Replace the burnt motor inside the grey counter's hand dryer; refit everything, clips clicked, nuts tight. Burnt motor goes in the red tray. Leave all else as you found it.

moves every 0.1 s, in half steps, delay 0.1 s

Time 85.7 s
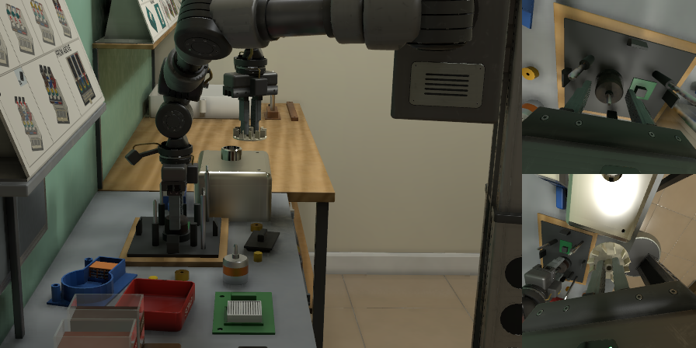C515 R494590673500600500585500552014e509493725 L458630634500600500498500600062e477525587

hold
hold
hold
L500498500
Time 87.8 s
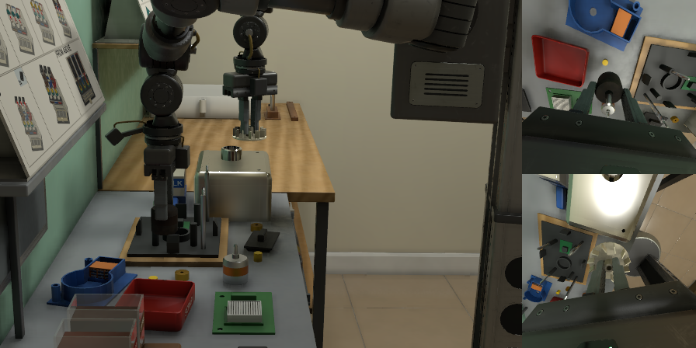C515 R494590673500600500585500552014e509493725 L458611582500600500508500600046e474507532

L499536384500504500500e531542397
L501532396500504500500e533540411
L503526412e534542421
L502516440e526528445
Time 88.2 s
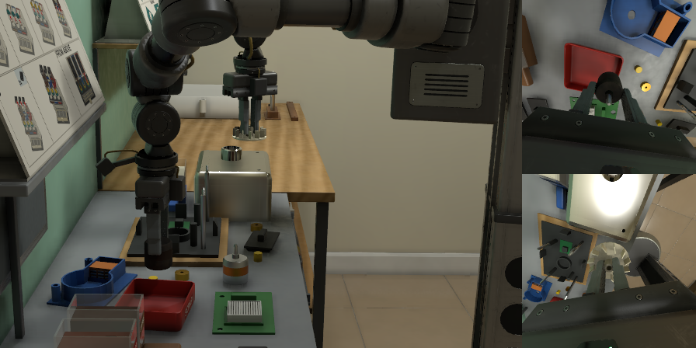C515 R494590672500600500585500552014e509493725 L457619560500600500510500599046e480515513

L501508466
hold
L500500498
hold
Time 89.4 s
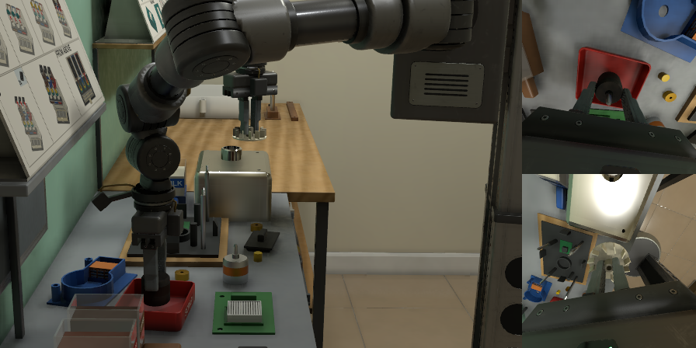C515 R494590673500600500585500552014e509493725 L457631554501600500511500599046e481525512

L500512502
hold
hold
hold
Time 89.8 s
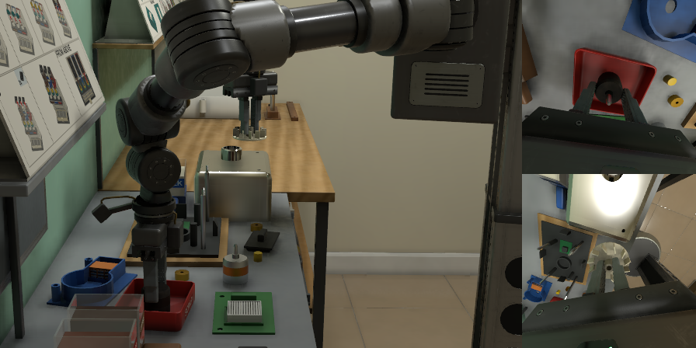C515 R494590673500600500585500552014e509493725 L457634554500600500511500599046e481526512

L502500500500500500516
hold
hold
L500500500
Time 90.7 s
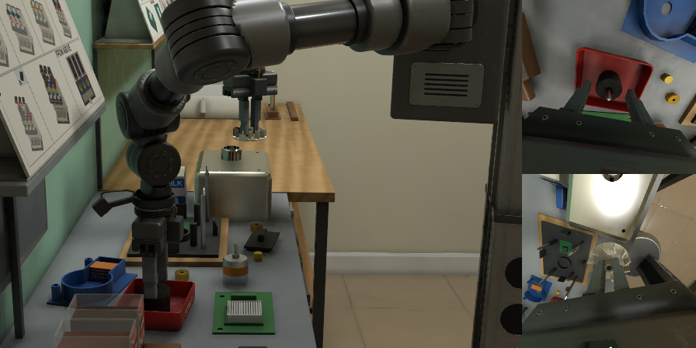C515 R494590673500600500585500552014e509493725 L458628554500600500511500599062e481521510

L544430553
L566468578
L581494594
L581502598
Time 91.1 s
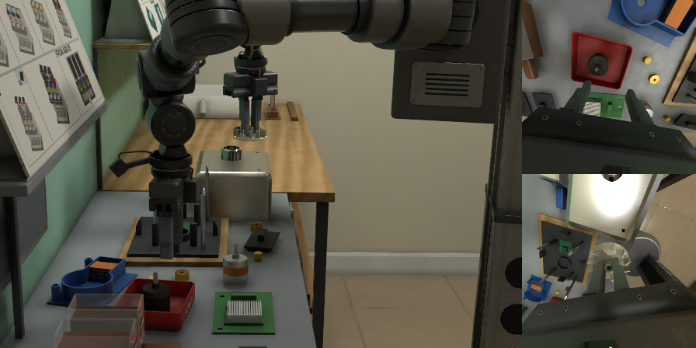C515 R494590673500600500585500552014e509493725 L467616565500600500511500599062e478516517

Re500500498 L581508596e467514587
L579512596e469518601
L572518584e475524593
L556522566e484528576
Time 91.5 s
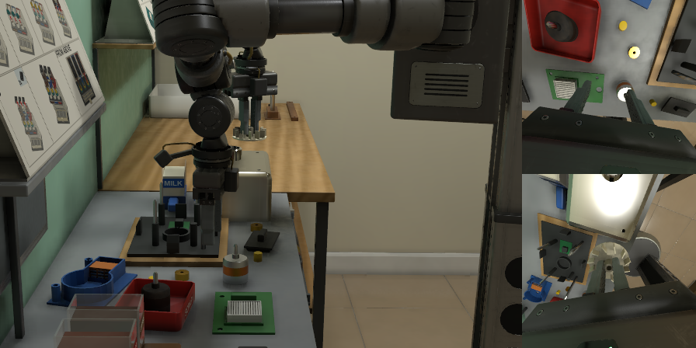C515 R494590673500600500585500552014e509493725 L483618584500600500511500599062e473519535

L535520541e491520548
L519516521
hold
hold
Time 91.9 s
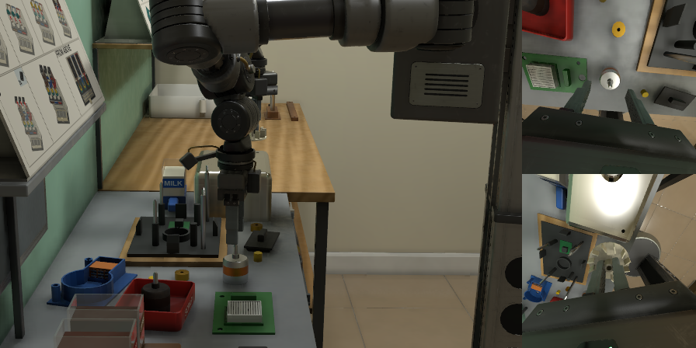C515 R494590673500600500585500552014e509493725 L489622591500600500511500599062e471523542

hold
hold
L500520502
L502542502
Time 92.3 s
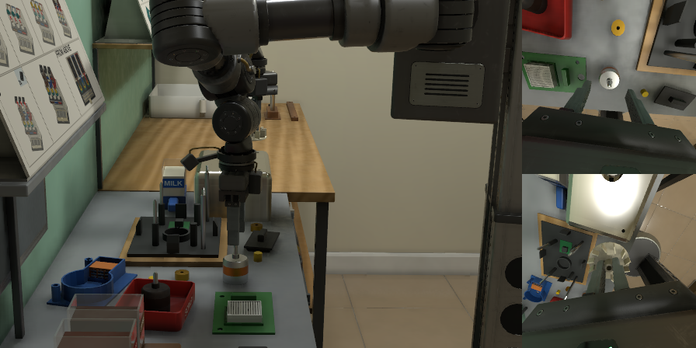C515 R494590673500600500585500552014e509493725 L489622592500600500511500599062e472523542

L502558500
L500554500
L500542500
L500528500
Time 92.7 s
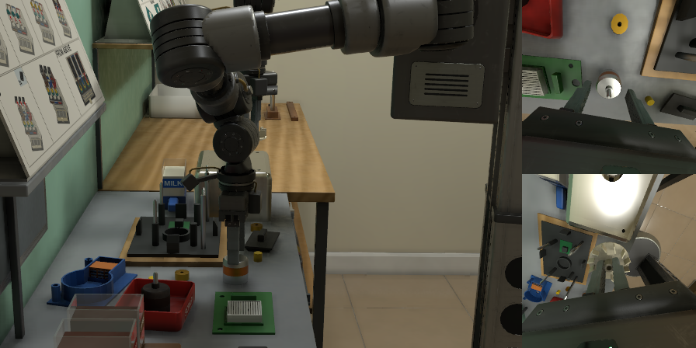C515 R494590673500600500585500552014e509493725 L489633592501600500511500599062e472532542

L502514500
hold
hold
L500498500500500500474
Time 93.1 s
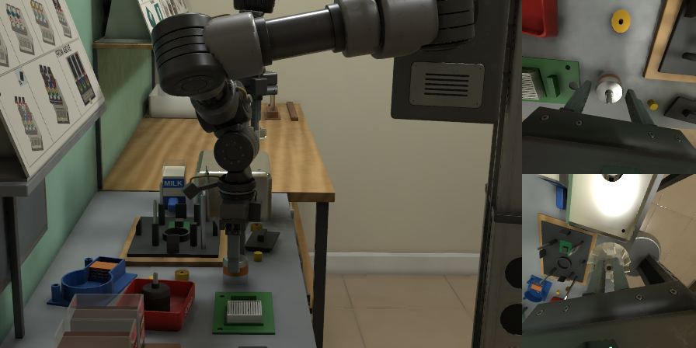C515 R494590673500600500585500552014e509493725 L490635592500600500511500599062e473533542

hold
hold
hold
L500496500
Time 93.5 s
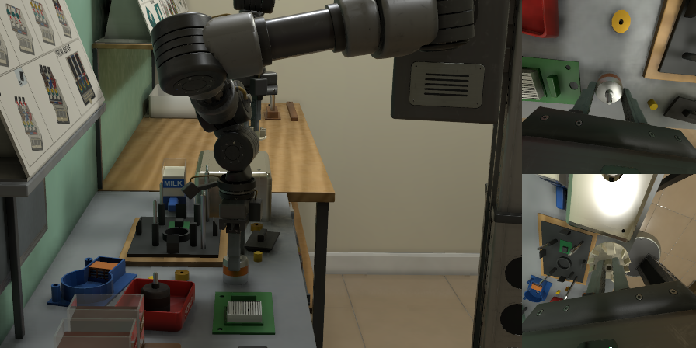C515 R494590673500600500585500552014e509493725 L490635592500600500511500599046e473533542

L498476502
L496450504500498500500
L488418516
L481398527500496500500e491418520
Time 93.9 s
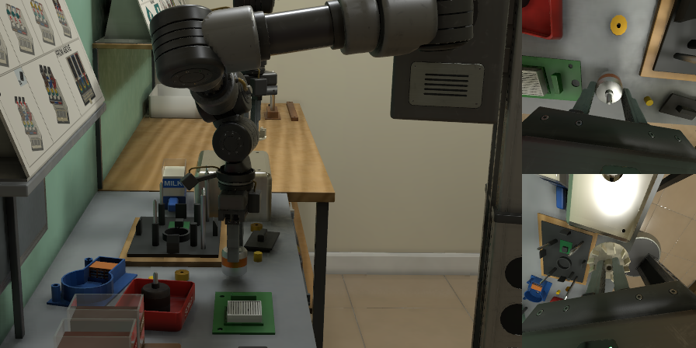C515 R494590673500600500585500552014e509493725 L489627592501600500511500599046e472527542

Re500502500 L471388543e493406528
L465390549500496500500e497408532
L458396555500494500500e501416534
L456400559500494500500
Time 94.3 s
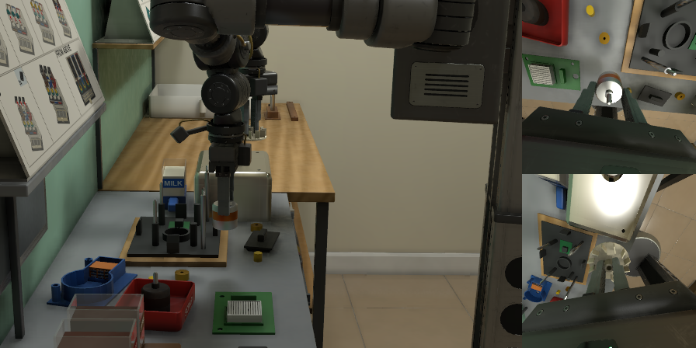C515 R494590673500600500585500552014e509493725 L482606602500600500508500600046e471510548

L452412565500494500500e508424552
L444424574500494500500e512424566
L438458584500494502500e510458578
L433494590500494502500e507496590
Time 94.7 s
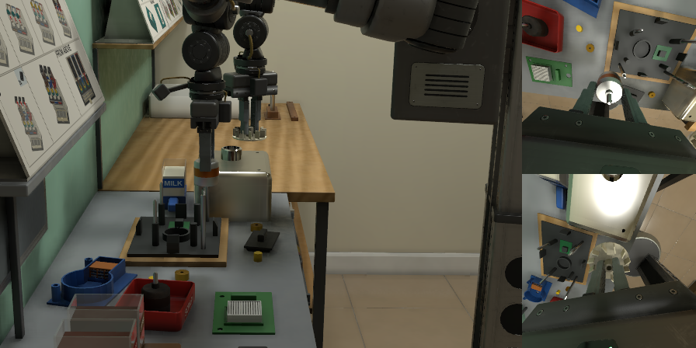C515 R494590673500600500585500552014e509493725 L472592615501600500503500600046e473497560

L440540582e503536590
L446572570502494500500e504558584
L458598555e502584568
L467606543502494502500
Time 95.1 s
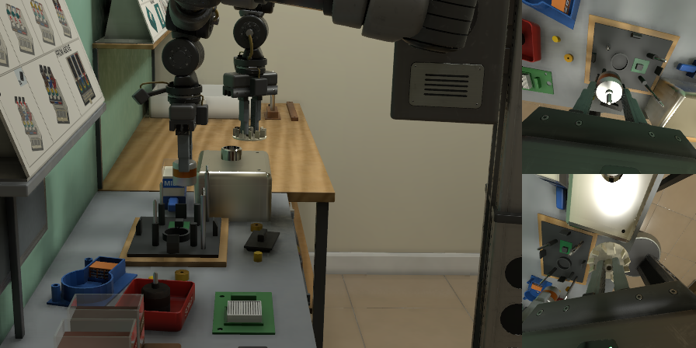C515 R494590673500600500585500552014e509493725 L461603630501600500500500600046e474507576

L477604527
L485594518
L494566508
L500538502
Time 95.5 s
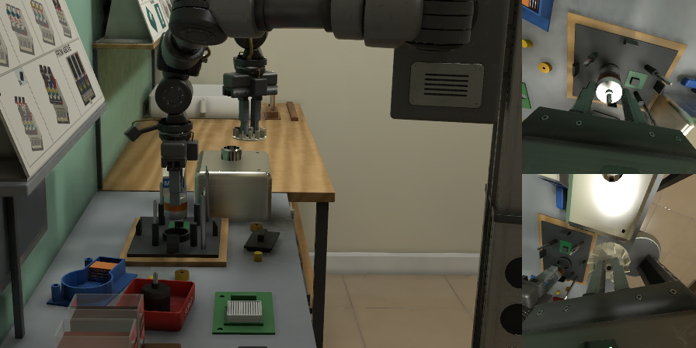C515 R494590673500600500585500552014e509493725 L458621635501600500498500600046e475521584

L500514498
hold
hold
hold
L502502500
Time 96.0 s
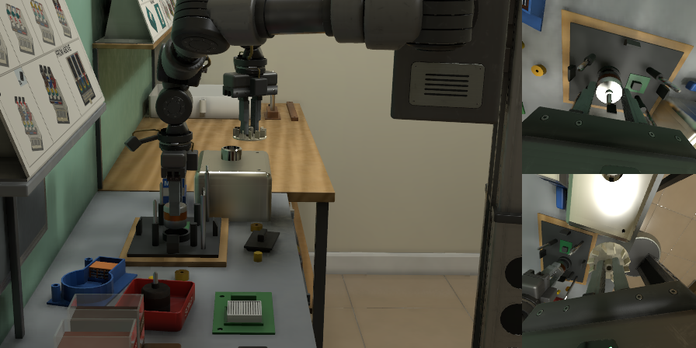C515 R494590673500600500585500552014e509493725 L458623635500600500498500600046e475523584

L504508500
L504514498
L502518498
L500520500
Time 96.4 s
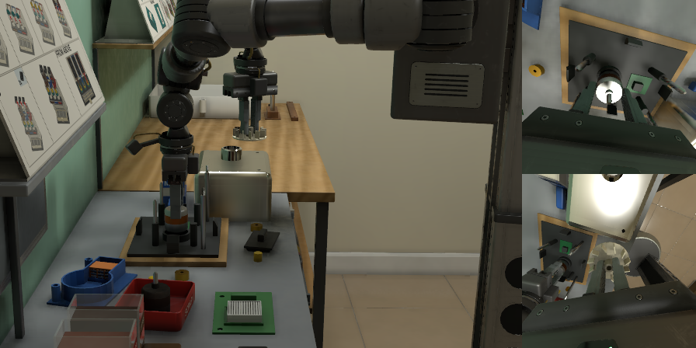C515 R494590673500600500585500552014e509493725 L458626634500600500498500600046e476525584

L500520502
L502516500
L500512498
L500506498
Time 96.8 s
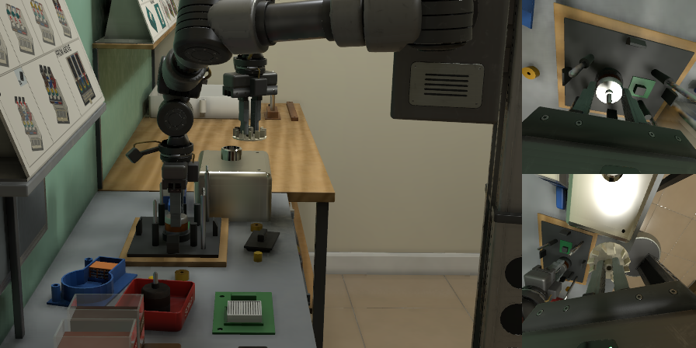C515 R494590673500600500585500552014e509493725 L458629634500600500499500600046e476528585

hold
hold
L500502500500498500516
hold
hold
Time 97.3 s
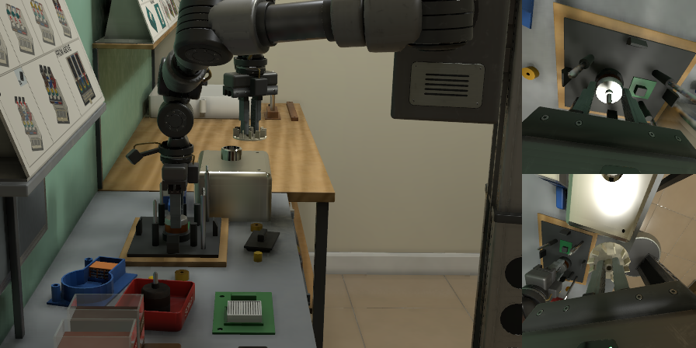C515 R494590673500600500585500552014e509493725 L458630634500600500498500600046e476528585

L500502500
L500498500
L500480500
L500456498500496500500
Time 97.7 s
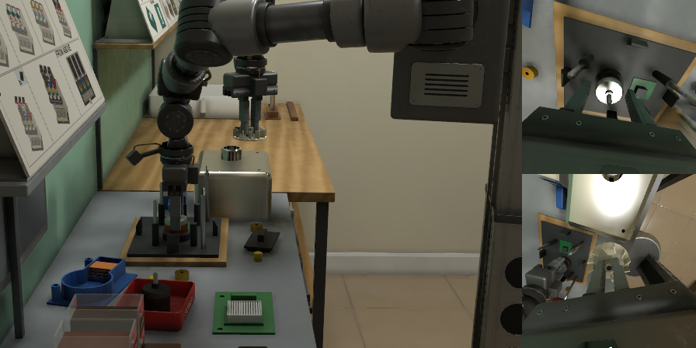C515 R494590673500600500585500552014e509493725 L458630634500600500498500600062e476527585

L496426494500474500500
L492414486500446500503
L479430465500418500500
L468464445500404500500
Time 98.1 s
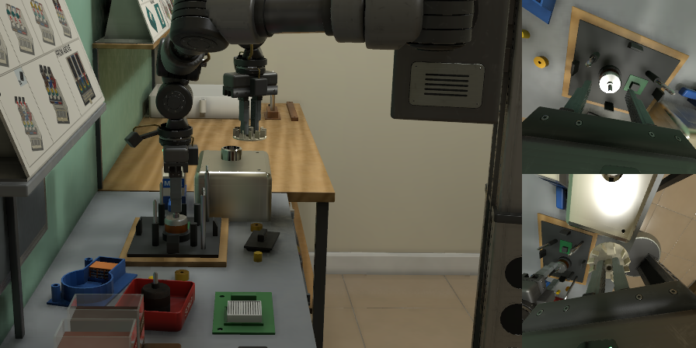C515 R494590673500600500585500552014e509493725 L457616633500600500475499597065e474519579

L460500431498396498500
L456518427498396498500e492522448
L454528423500396498500e492522446
L452532419500406500503e494520444
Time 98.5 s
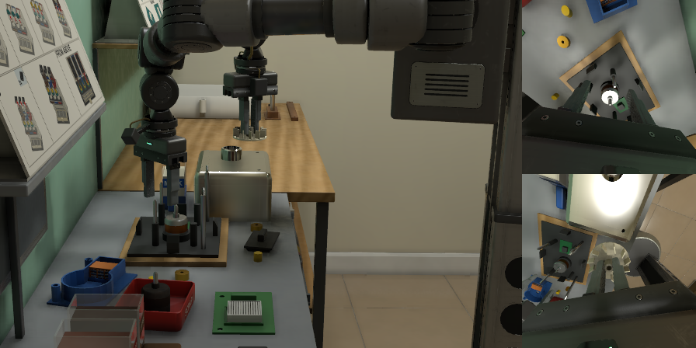C515 R494590673500600500585500552014e509493725 L449616620500600500419500558065e472523568

L450534413500438500500e496516446
L447536408500470500500
L445536406
L445538408
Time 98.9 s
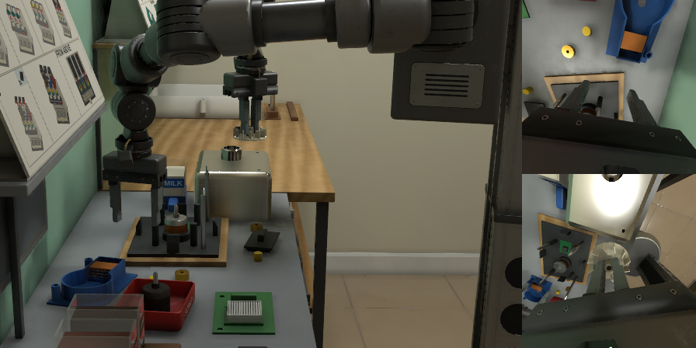C515 R494590673500600500585500552014e509493725 L439622603501600500403501524068e471527558

L450532419500500502500
L460526431
L473518455
L485510476
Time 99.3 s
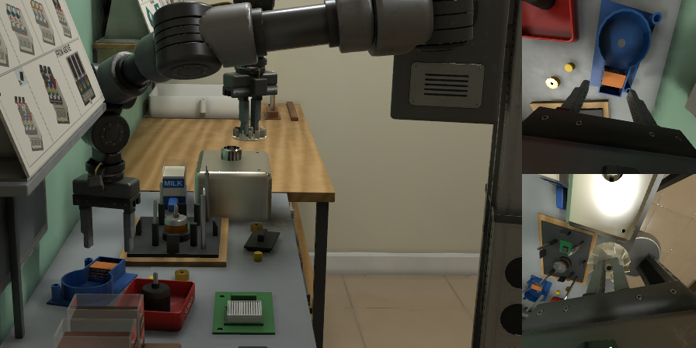C515 R494590673500600500585500552014e509493725 L430628588500600500403500524068e471530553

L494504492
L498500498
hold
hold
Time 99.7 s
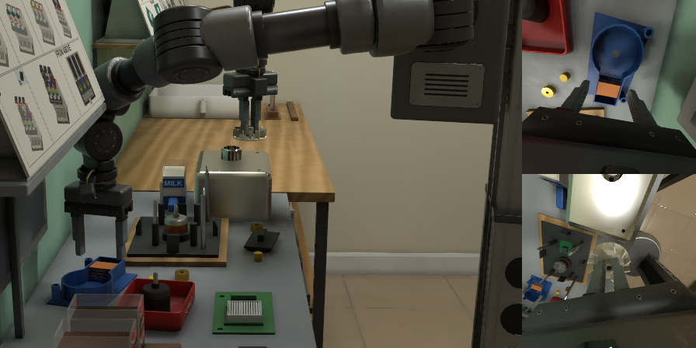C515 R494590673500600500585500552014e509493725 L428629586500600500403500524068e471531553

L500518500
L498534498
L500546498
L498542500
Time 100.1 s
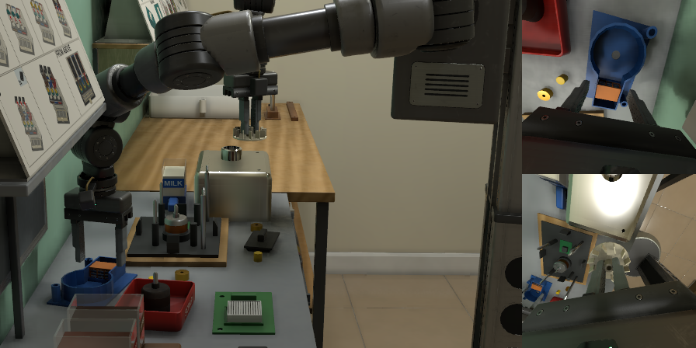C515 R494590673500600500585500552014e509493725 L428634586500600500403500524068e472535555

L502534500
L500522500
L500510498
hold
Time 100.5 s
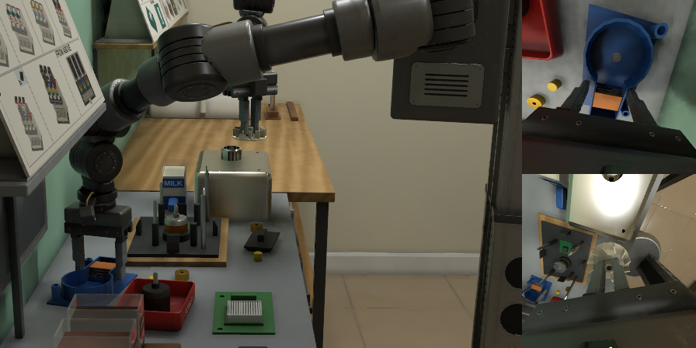C515 R494590673500600500585500552014e509493725 L428640586500600500403500524068e473539557

L500500500
L500500500500500500474
hold
hold
hold
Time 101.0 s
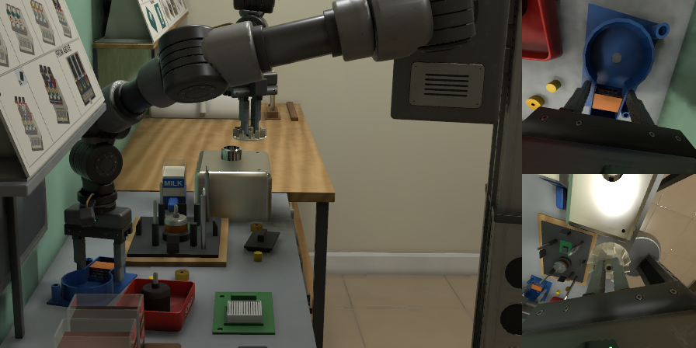C515 R494590673500600500585500552014e509493725 L428640586500600500403500524053e473539557

L500496502
L500478502
L502454504
L508426516500496500500
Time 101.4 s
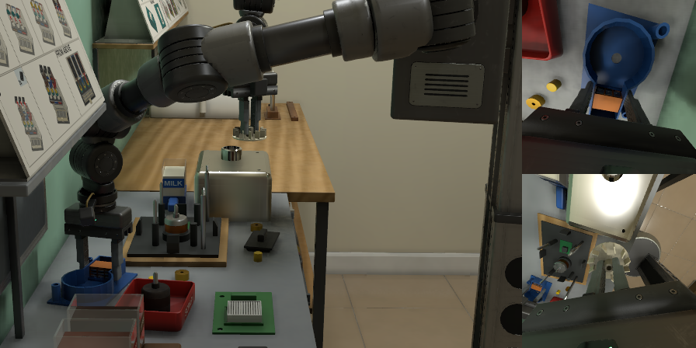C515 R494590673500600500585500552014e509493725 L428638586500600500403500524052e472536555

L517408535500494500500
L524404553500492500500e490432502
L530406565500492500500
L536418575498490498500
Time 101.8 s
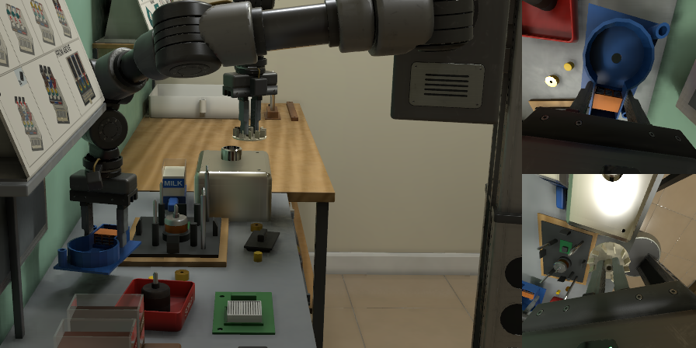C515 R494590673500600500585500552014e509493725 L431621593500600500402499520052e471524554

L538422581500490498500e501444540
L540432585500490498500e503448552
L542440587500488500500e506442560
L545452595500488500500e510458572
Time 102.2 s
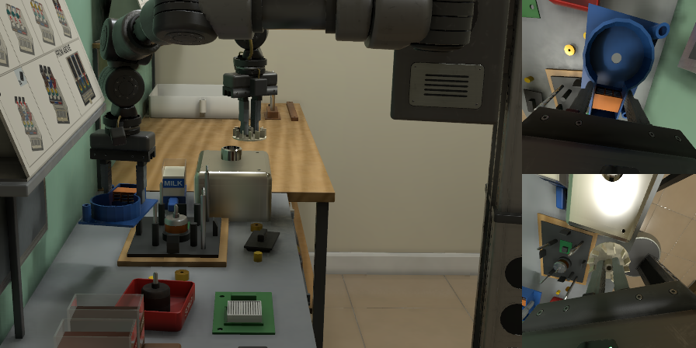C515 R494590673500600500585500552014e509493725 L439606609500600500401500513052e471513563

L547462599500488500500e514470578
L549468603500490500500e518474583
L547470601500490500500e522476585
L547470601500490500500e526482587
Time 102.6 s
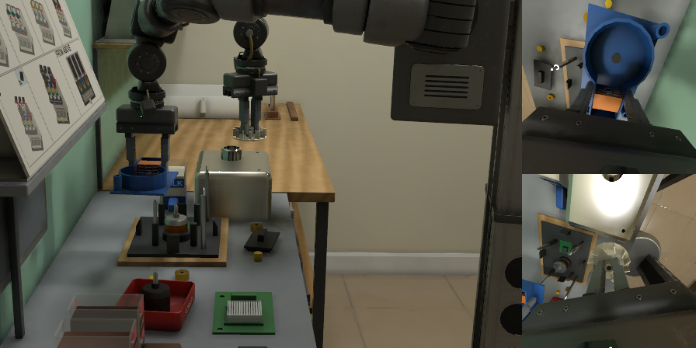C515 R494590673500600500585500552014e509493725 L448599628500600500400500505052e474507579

L547476599500490500500e530490587
L538498581500492500500
L528528561500494500500
L515558532
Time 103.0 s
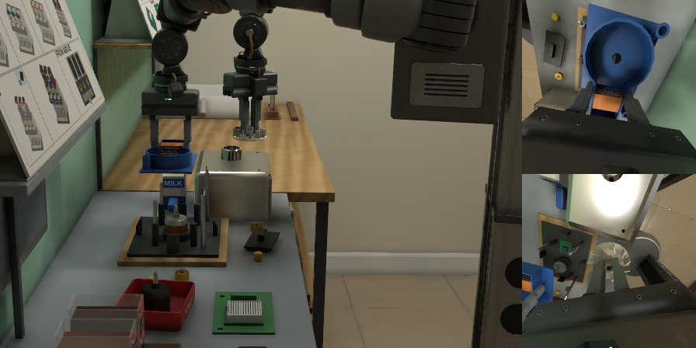C515 R494590673500600500585500552014e509493725 L456597646500600499400500499052e480509594

L506570512
L500556498
L500532498
hold
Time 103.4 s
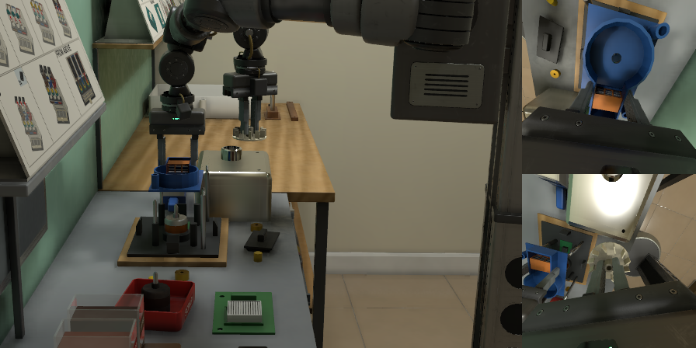C515 R494590673500600500585500552014e509493725 L458608648500600500400500498052e480516596

hold
hold
hold
L500504498
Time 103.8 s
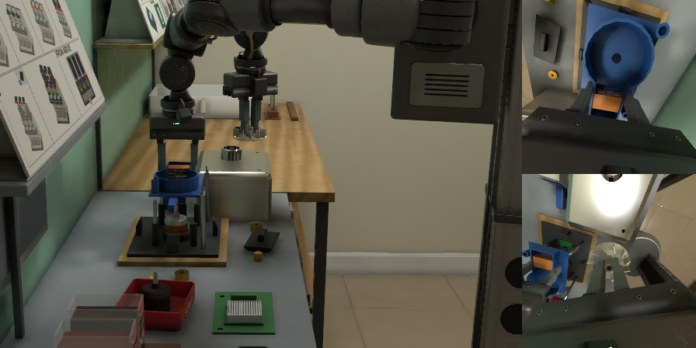C515 R494590673500600500585500552014e509493725 L458609648500600500400500498052e480517596

L500508496
L500516496
L500522498
L500528500
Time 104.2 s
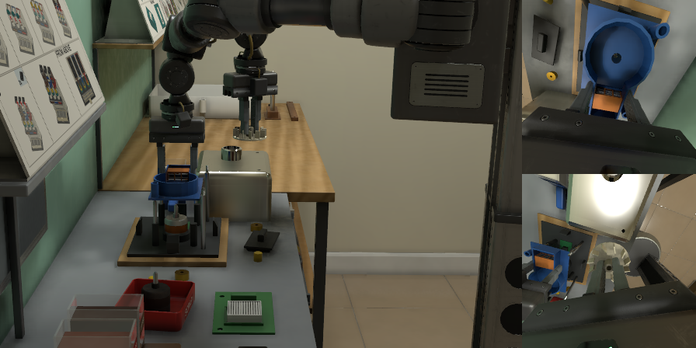C515 R494590673500600500585500552014e509493725 L457612648500600500400500498052e480519596

L500528500
L500526500
L502526500
L500526500
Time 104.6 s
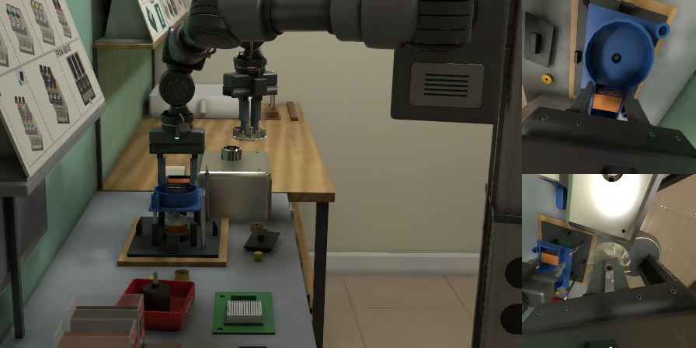C515 R494590673500600500585500552014e509493725 L457617648500600500400500498052e481523597

L500528500
L500522500
L500518500
hold
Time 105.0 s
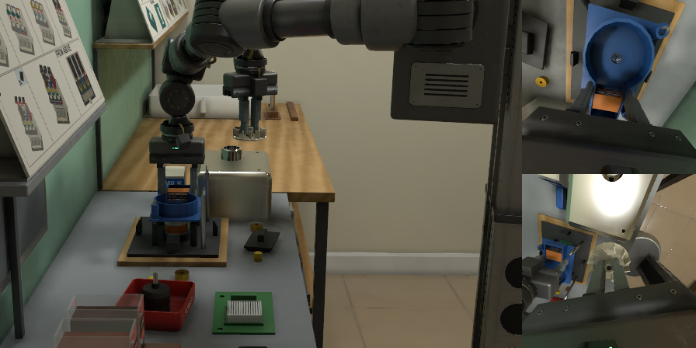C515 R494590673500600500585500552014e509493725 L457622648500600500400500498052e482526598

hold
hold
L502500500500500500516
hold
hold
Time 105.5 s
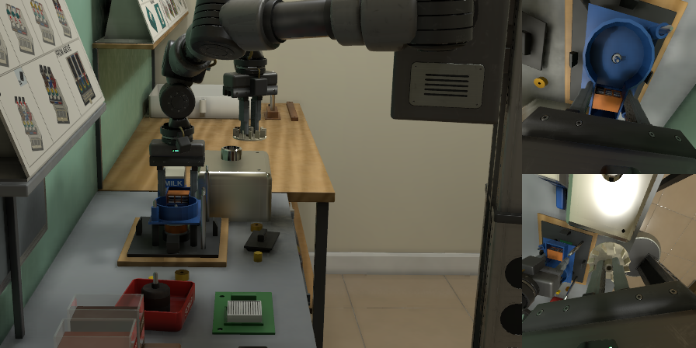C515 R494590673500600500585500552014e509493725 L457623648500600500400500498055e482527598

hold
L500496500
R496500494 L500478500
R490502488 L500454498500500500494
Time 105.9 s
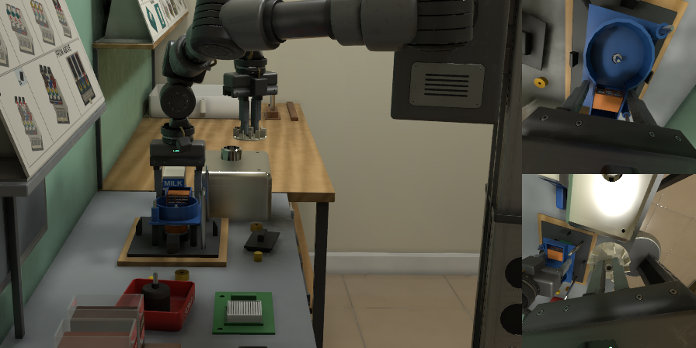C515 R494590673500600500585500552014e509493725 L458623648500600500400500498068e482526598

R485504482 L504424486500508500500
R479506477 L511410470500518500487e473420451
R475506471 L524414443500530500500
R469508465 L536434419500538498492
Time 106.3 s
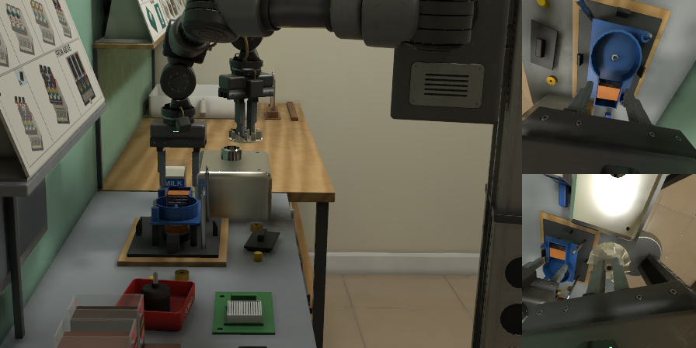C515 R491591669500600500585500552014e507494720 L459608644499600500400499506055e477513589

R465508461 L545454401500544498500
R463508459 L545468393500550498492
R461510459 L547482389500556498500
R463510461e483504452 L549494389500560498493
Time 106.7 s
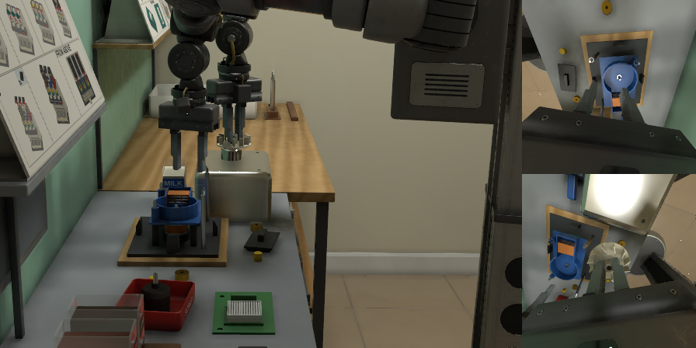C515 R484593662500600500585500552014e503496712 L467599626500600500406499535039e472504568

R463512461 L549516391500562498500
R463510461 L547532395498562500492e497504412
R463512459 L545550399498562500500e498518422
R463512461 L543558405498562498500e500528428
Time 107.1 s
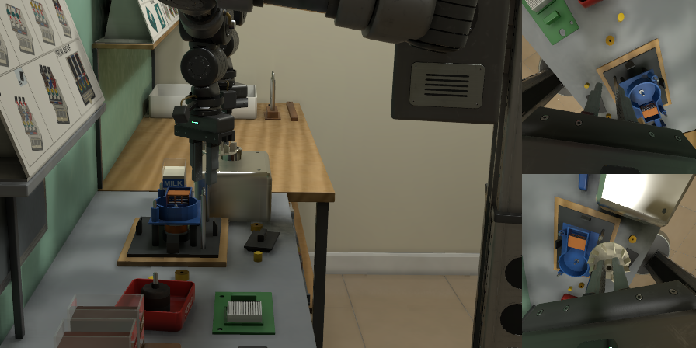C515 R477595654500600500585500552014e500498703 L476603605499600500428499570024e471505550

R463514463 L543564407500562498500e504540428
R463516463 L543566407500560498500e506544426
R465516461 L541566409500556500500
R465516461 L541566409500552500500
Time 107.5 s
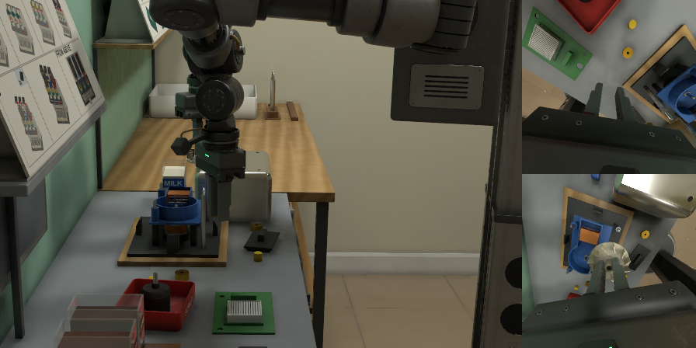C515 R469598647500600500585500552014e497501693 L484615587500600500462500593024e472513536

R465520461 L541568409500546500500e525572411
R465520463 L539564413500540500500e531572405
R467526465 L534554427500530500500e534566419
R469530467 L524536447500520500500e532550437
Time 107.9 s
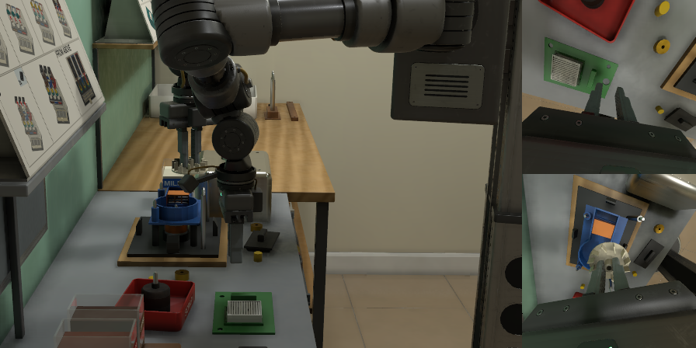C515 R463602640500600500585500552014e496506683 L491628570500600500491500600024e478526519

R477538475 L515520472500510500500
R482538483
R490534490 L500500500
R494528496
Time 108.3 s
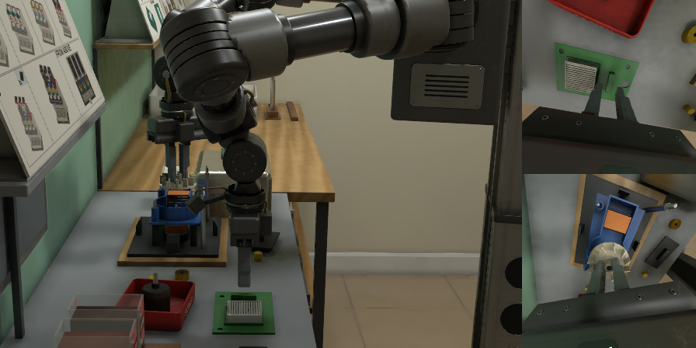C515 R458609635500600500585500552014e496512675 L494632564500600500498500600024e480530514

R498520498
R500514500
R500508500
R500506502
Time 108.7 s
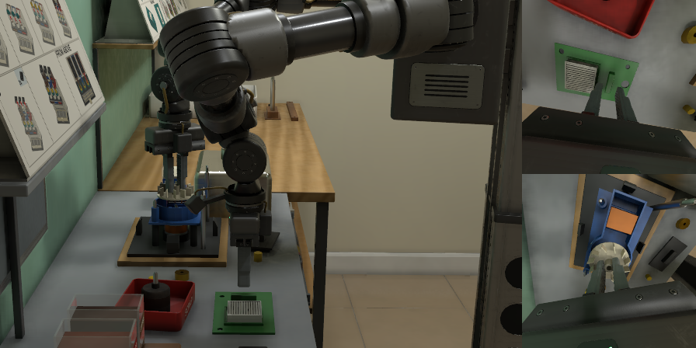C515 R458613634500600500585500552014e496515675 L494632564500600500498500600024e480530514

hold
hold
hold
R502508500
